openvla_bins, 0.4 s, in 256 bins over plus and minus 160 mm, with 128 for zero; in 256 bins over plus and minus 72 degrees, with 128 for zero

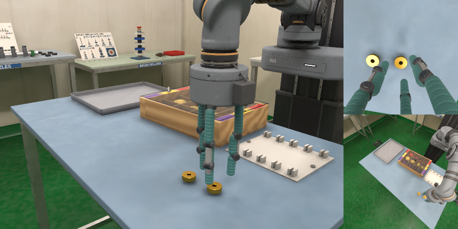R 83 104 579, 1 95 31, 100 -3 8, 48. Base. Camera 336, 0 -95 -32

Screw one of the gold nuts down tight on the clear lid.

128 151 137 128 128 128 96 128 128 128
